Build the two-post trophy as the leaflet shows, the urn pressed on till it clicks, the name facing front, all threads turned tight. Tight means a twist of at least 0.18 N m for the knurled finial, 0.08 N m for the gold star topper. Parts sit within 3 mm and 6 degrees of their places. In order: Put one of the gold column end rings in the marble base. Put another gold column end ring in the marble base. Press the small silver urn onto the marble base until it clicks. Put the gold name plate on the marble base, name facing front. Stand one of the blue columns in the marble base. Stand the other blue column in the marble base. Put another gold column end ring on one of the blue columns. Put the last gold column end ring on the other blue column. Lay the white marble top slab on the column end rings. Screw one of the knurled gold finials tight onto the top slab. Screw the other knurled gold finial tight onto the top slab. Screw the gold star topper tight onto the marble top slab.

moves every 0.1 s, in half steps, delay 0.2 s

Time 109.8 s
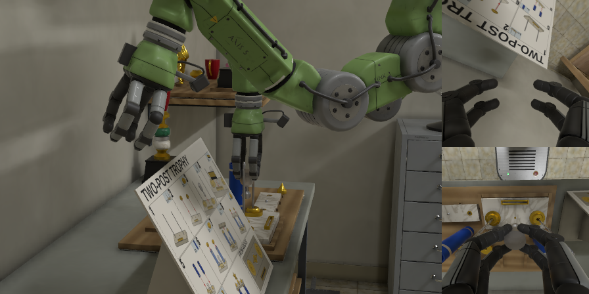C510 R516589623500600500481500402007t519488645i518511645m482511645r482488645e589545637 L463543498462592488530500405054t518535634i518465634m482466634r482535634e545531529

R504512500
hold
hold
hold
hold
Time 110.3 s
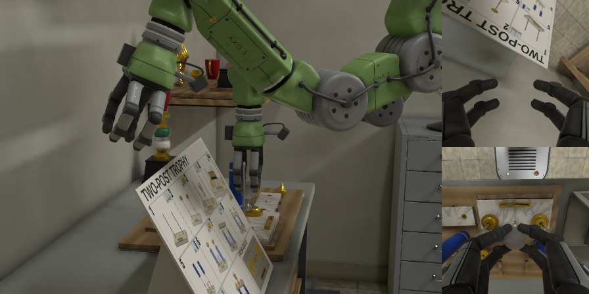C510 R516592623500600500481500402007t519488645i518511645m482511645r482488645e590547638 L463543498461592488530500405054t518535634i518465634m482466634r482535634e545531529

hold
hold
hold
R504510502500502498500i501471483m501471484r501531482
R504520502
R504522502500502498500
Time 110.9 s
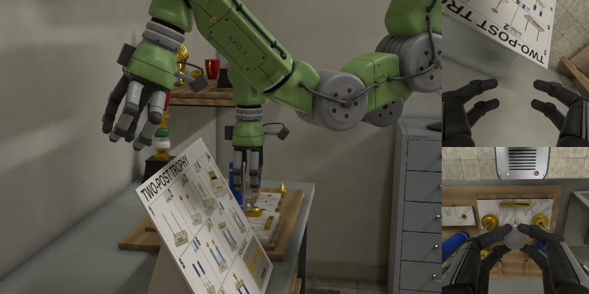C510 R516592623500600500480500402007t519488645i518511645m482511645r482488645e590547638 L463543498462592488530500405054t518535634i518465634m482466634r482535634e545531529

R504518500
R502514502
R502514500
R502514500
R502516502
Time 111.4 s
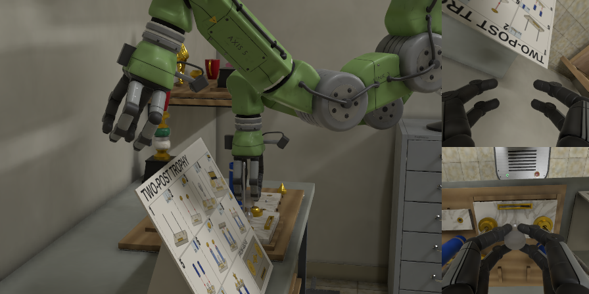C510 R517597623502600500479501402007t519488645i518511645m482512645r482488645e590549638 L463543498462592488530500405054t518535634i518465634m482466634r482535634e545531529

R502514502
R502514502
Ri501470483m501470483r501531481
R502512502i501470483m501470483r501532481
hold
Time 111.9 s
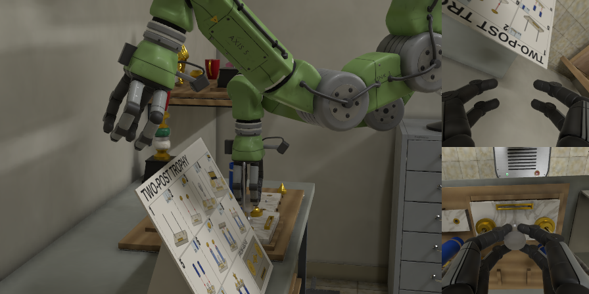C510 R517600623501600500479500402007t519488645i518511645m482511645r482488645e590549638 L464543498461591488530500405054t518535634i518465634m482466634r482535634e545531529

Rt499522488i501469482m501469482r501532481
R502510502i501469482m501469482r501532481
R502502502i501469482m501469482r501532481
R502492502i501469482m501469482r501532481
Ri501469482m501469482r501532481
R502492500i501469482m501469482r501532481
R502492500500500502500i501469482m501469482r501532481
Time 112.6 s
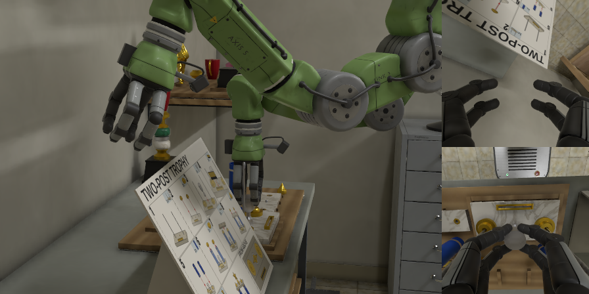C510 R517599623502600500479501402007t519488645i518511645m482511645r482488645e590549638 L463543498462592488530500405054t518535634i518465634m482466634r482535634e545531529

Ri501469482m501469482r501532481
R504498500i501469482m501469482r501532481
Ri501469482m501469482r501532481
Ri501469482m501469482r501532481
Ri501469482m501469482r501532481
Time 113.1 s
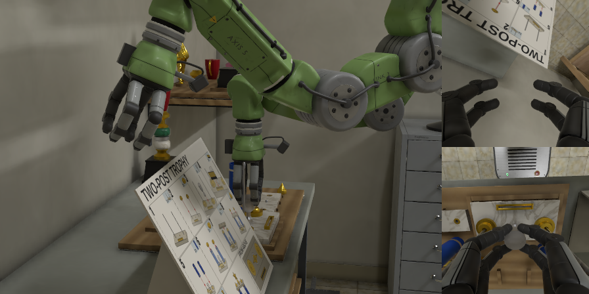C510 R517599623501600500479500402007t519488645i518511645m482512645r482488645e591550638 L463543498462592488530500405054t518535634i518465634m482466634r482535634e545531529

R502498500i501469482m501469482r501532481
Ri502469482m502469482r501532481
Ri502469482m502469482r502532481
Ri502469482m502469482r502532481
Rt499521489i502470483m502471483r502531482
Rt499510495i501485493m501485493r501516493
Rt500499500i500499500m500499500r500501500
Ri500501500m500501500r500499500
Rt500499500i500501500m500501500r500499500
Rt500499500i500502500m500502500r500499500
Rt500498500i500503500m500503500r500498500
Rt500490500i500511500m500511500r500490500
Rt499488500i500513500m500512500r500488500
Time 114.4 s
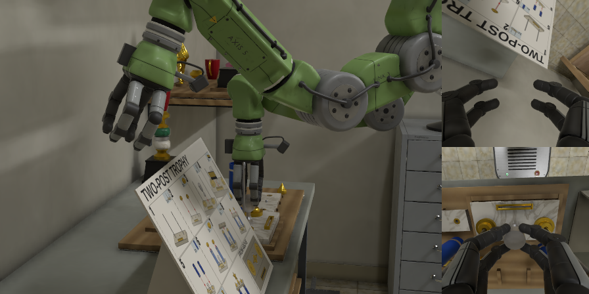C510 R517599623501600500479501402015t519484645i518515646m482515645r482484646e591549638 L463543498462592488530500405054t518535634i518465634m482466634r482535634e545531529

Rt499491501i500509501m500509501
R502500502t500498501i500504501m500504501r500496501
hold
hold
Rr500501500
hold
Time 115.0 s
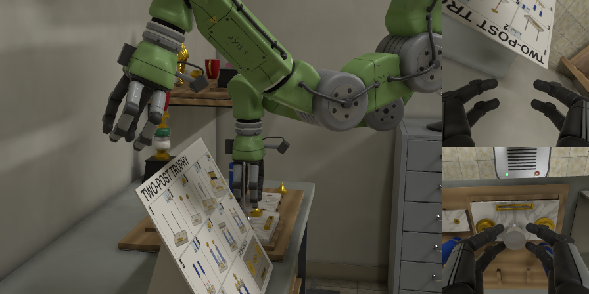C510 R517599623501600500479501402034t519475646i518526647m482526646r482474647e591549638 L463543498462592488530500405054t518535634i518465634m482466634r482535634e545531529

Rt500499500i500501500m500501500r500499500
R502484502t500493500i500506500m500506500r500494500
R502462502t500488500i500512500m500512500r500488500
R502448502t500484500i500516500m500516500r500484500
R500444500t500482500i500518500m500518500r500482500
R500444502502500502500t500486500i500514500m500514500r500486500
R502444502502500504500i500509500m500509500
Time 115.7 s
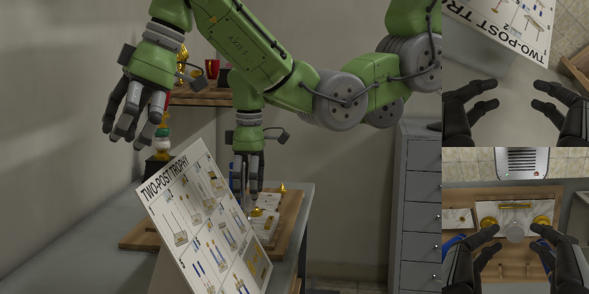C510 R517591623501600500479500402060t519461646i518538647m482538647r482462647e589546638 L463543498462592488530500405054t518535634i518465634m482466634r482535634e545531529

R502442504500500504500
R502438504500500504500
R498438512502500504500
R495436524502500506500
R489440546502500508500
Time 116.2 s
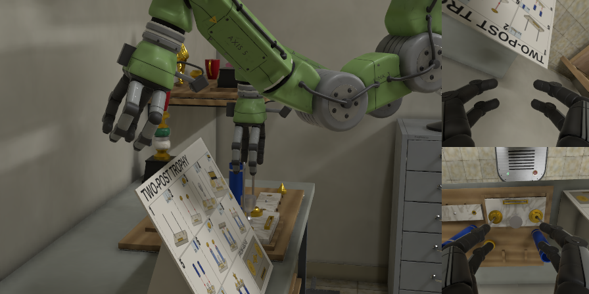C510 R516575624497600501479501402083t519450646i518549647m482549647r482451647e589539637 L463543498462592488530500405054t518535634i518465634m482466634r482535634e545531529

R482450568502500508500
R476466589502500508500
R470480601502500510500
R468492605502500510500
R468496605502500510500
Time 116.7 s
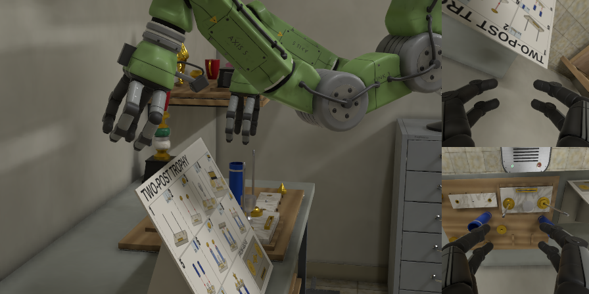C510 R511563640490599502480500402083t519450646i518549647m482549647r482451647e587534640 L463543498461592488530500405054t518535634i518465634m482466634r482535634e545531529

R470500605502500510500
R470502605504500510500
R470512603504500510500
R472528599504500512500
R476552585504500512500
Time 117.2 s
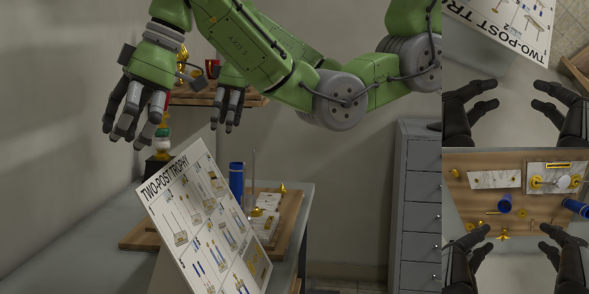C510 R502563668482598504480500402083t519450646i518549647m482549647r482451647e579537648 L463543498461592488530500405054t518535634i518465634m482466634r482535634e545531529

R482576566504500512500
R489592544502500514500
R495600524502502514500
R500594510502502510500
R502582502502500508500
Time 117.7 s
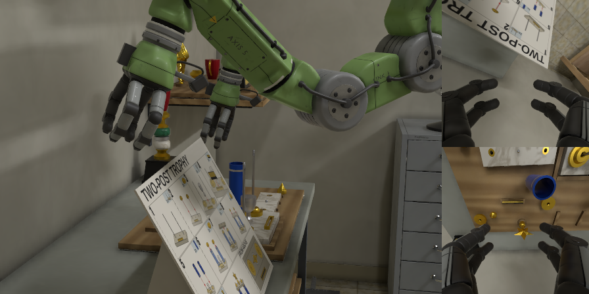C510 R497581687472596505480500402083t519450646i518549647m482549647r482451647e581546651 L463543499462592488530500405054t518535634i518465634m482466634r482535634e545531529

R500566498502500508500
R500552498502500506500
R502532500502500504500
R502514500
hold
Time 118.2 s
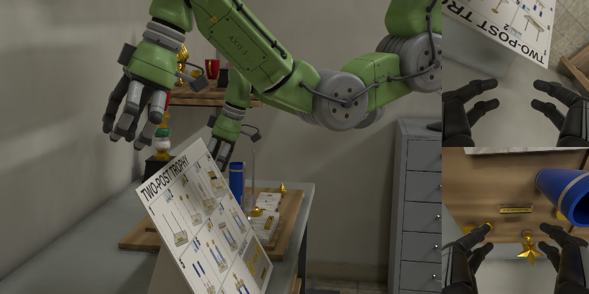C510 R496599688468594507480500402083t519450646i518549647m482549647r482451647e585551649 L463543499462592488530500405054t518535634i518465634m482466634r482535634e545531529

hold
hold
R502514498
R504532496498500502500
R504538498
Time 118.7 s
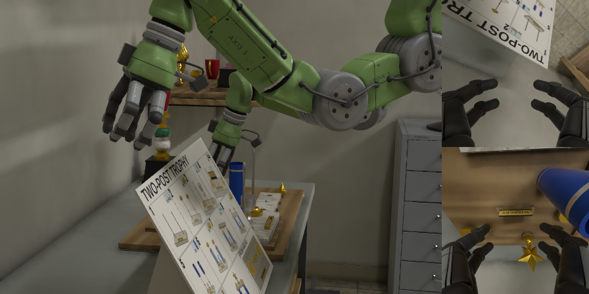C510 R496601687467594507480500402083t519450646i518549647m482549647r482451647e586551648 L463543499462592488530500405054t518535634i518465634m482466634r482535634e545531529

R504538498
R502530500
R502524500
R502512500
hold
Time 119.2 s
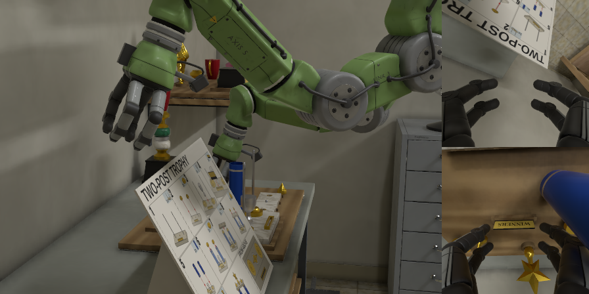C510 R496610687466594506480500402083t519450646i518549647m482549647r482451647e586552648 L463543499462592488530500405054t518535634i518465634m482466634r482535634e545531529

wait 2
Rt500507500i500495500m500495500r500505500
Rt500513500i500489500m500489500r500511500
Rt500513500i500489500m500488500r500511500
Rt500509500i500489500m500489500r500511500
Rt500502500i500497500m500498500r500502500
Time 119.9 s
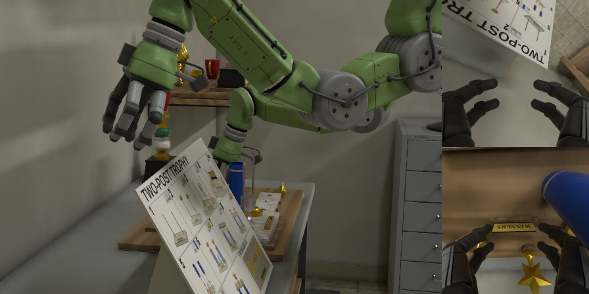C510 R496611687466594507480500402069t519458647i518543647m482543647r482457647e587553648 L463543499462592488530500405054t518535634i518465634m482466634r482535634e545531529

Rt500506499i500491499m500494499r500506499
Rt500511499i500484498m500489498r500512498
Rt500512498
Rt500517497i500480496m500487497r500513497
Rm500491498
